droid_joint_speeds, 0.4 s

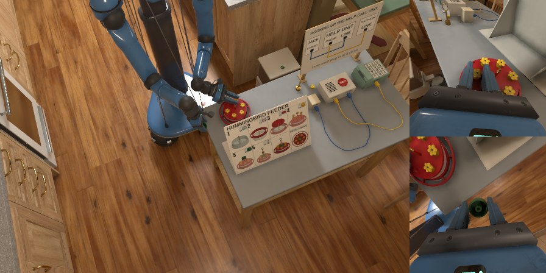R joints -21 28 93 12 -109 140, 566 17 119, 11 25 -96, 92 -40 0, 43. L joints -29 -8 107 -66 -89 -101, 464 236 66, 52 76 -40, 82 -57 -1, 23. Torso joints 641. Base. Camera 1340 -151 1690, -41 9 -91, 35 93 -7

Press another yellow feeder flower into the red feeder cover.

[0.00, 0.00, 0.00, 0.00, 0.00, 0.00, 0.65, 0.00, 0.00, -0.02, 0.00, 0.01, 0.01, 0.59, 0.000, 0.000, 0.000, 0.000]
